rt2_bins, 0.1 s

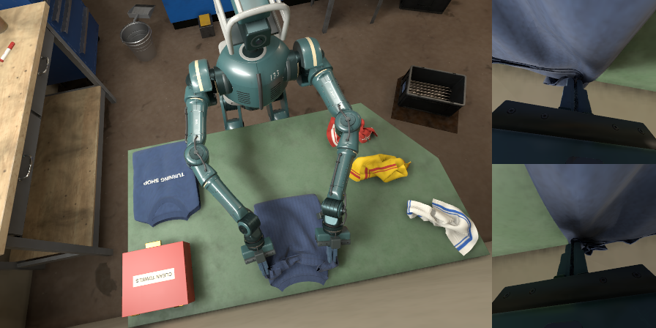R 773 -122 841, 74 9 -67, -13 99 0, 3. L 778 124 846, 74 -11 -66, 14 99 -1, 4. Base. Camera 767 -110 1843, -39 0 -92, 19 98 -8

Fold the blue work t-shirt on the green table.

0 128 128 128 128 128 128 241 129 128 127 128 127 128 240 128 128 128
